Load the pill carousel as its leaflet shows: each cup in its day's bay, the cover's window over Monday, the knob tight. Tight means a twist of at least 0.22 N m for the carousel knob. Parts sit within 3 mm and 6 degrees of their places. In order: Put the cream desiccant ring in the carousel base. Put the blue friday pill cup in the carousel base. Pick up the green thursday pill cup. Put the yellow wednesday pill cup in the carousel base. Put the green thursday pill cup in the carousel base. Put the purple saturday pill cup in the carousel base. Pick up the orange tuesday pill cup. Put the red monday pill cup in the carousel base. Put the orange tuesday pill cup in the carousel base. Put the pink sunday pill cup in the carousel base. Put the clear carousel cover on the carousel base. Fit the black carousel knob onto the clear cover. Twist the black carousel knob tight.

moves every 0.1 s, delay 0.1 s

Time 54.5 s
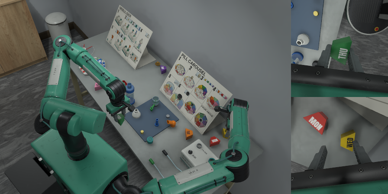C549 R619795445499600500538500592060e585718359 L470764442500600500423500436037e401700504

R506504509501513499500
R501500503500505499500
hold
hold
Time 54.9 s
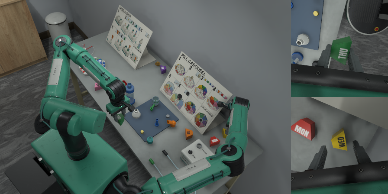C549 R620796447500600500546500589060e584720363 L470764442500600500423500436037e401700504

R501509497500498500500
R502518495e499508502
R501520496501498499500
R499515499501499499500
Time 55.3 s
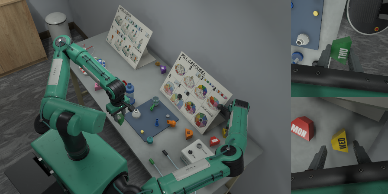C549 R621802446500600501543499590060e584722363 L471764442500600500423500436037e401700504

R499512499500500500500
R499511499
R499508500
R499504500
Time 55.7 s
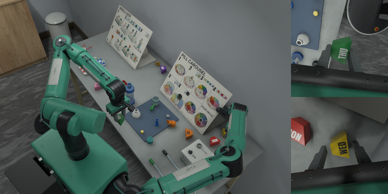C549 R621807446500600500543500590060e584725364 L470764442500600500423500436037e401700504

R499501499
hold
hold
R500498499500500500467
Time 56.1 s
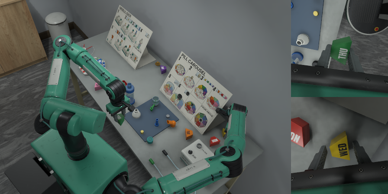C549 R621807446500600500543500590060e584725364 L470764442500600500423500436037e401700504

hold
hold
hold
hold
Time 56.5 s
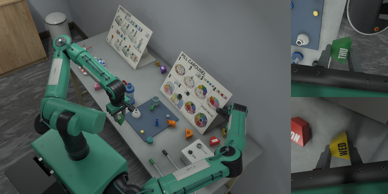C549 R621807446500600500543500590037e584725364 L470764442500600500423500436037e401700504

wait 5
R499486499
R497473498
R486463494500498500500
R472462488500496500500
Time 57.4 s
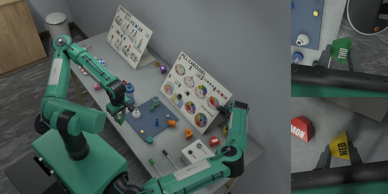C549 R619798445500600500543500590037e585720361 L471764442500600500423500436037e401700504

R459469483500495500500
R447479481500494500500
R440488486500493501500
R438491495499493501500e498486493
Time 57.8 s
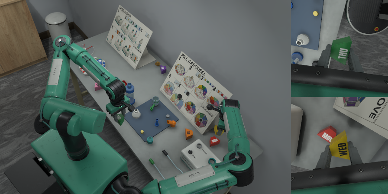C549 R599789438501600501535499594037e586710348 L470764442500600500423500436037e401700504

R439494509499493501500e494487512
R442494521499493501500
R449490534500493501500
R458485542500493500500
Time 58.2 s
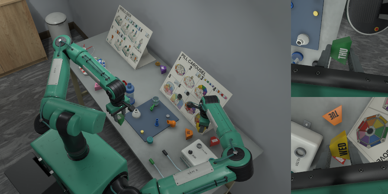C549 R573785448500600500524500597037e583705356 L470764442500600500423500436037e402700504

R467480548500493500500
R474477549500493500500
R480479543501494500500
R486483532501496500500
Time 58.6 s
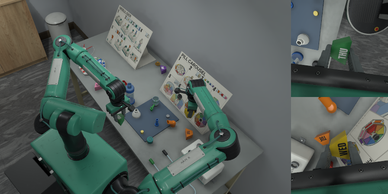C549 R563777468500600500515500599037e574703375 L470764443500600500423500436037e402700504

R493490517
hold
hold
hold
